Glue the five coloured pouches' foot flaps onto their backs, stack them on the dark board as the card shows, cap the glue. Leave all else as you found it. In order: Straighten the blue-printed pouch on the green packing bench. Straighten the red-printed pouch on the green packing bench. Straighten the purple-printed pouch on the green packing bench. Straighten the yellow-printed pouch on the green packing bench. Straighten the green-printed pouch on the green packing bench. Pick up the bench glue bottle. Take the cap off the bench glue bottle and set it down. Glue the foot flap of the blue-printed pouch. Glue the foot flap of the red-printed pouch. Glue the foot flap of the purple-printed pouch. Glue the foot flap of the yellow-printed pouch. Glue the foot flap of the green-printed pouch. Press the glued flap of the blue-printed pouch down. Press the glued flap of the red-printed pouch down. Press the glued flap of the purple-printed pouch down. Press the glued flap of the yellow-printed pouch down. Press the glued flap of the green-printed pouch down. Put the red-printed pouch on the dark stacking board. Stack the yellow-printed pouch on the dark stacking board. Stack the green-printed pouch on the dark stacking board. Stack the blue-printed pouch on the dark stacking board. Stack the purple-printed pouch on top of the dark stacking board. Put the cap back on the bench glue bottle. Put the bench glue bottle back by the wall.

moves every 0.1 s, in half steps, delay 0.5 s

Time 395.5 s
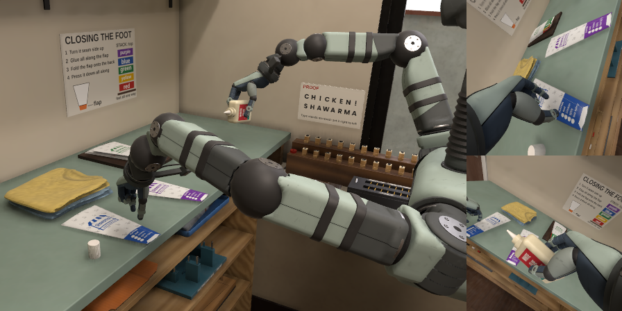C520 R507571529483591462409500541023t513518605i518554606m503553605r488552602e610526528 L453616466499600502559502419016t513480605i513441605m505463562r492466555e517567401

hold
hold
hold
L496520502500502500500
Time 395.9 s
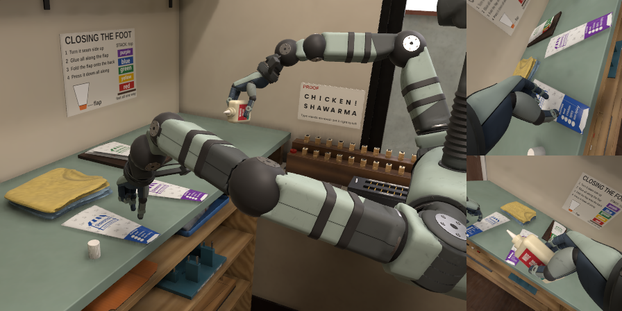C520 R507571530483591462409500541023t513518605i518554606m503553605r488552602e610526528 L453616467499600501559502419016t513480605i513441605m505463562r492466555e517567400

L488542503
L484552504500504500500
Rt500515497i499491497m500496499r501499500 L486548505
L492536503500502502500
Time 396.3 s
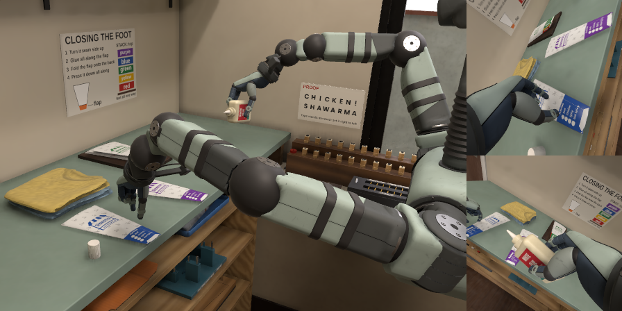C520 R507571530483591462409500541023t513518605i518554606m503553605r488552602e610526528 L453616467499600501559502419016t513480605i513441605m505463562r492466555e517567400

L502524498
L515512493
L525506488500498500500
L529506487
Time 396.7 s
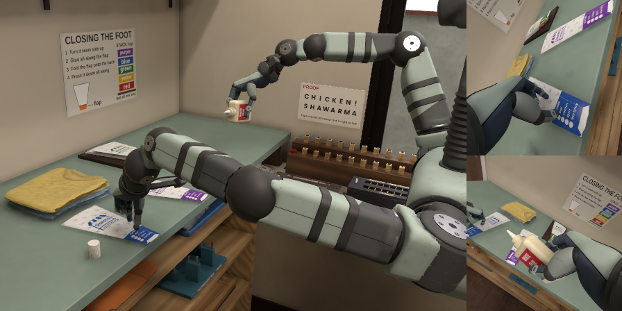C520 R507571530483591462409500541023t513518605i518554606m503553605r488553602e610526528 L450625468500600501557501418016t513480605i513441605m505463562r492466555e516571403

L532506485500498498500
L534506485500498498500t502504501
L530504485500498500500t502505501
L519498490t502506501
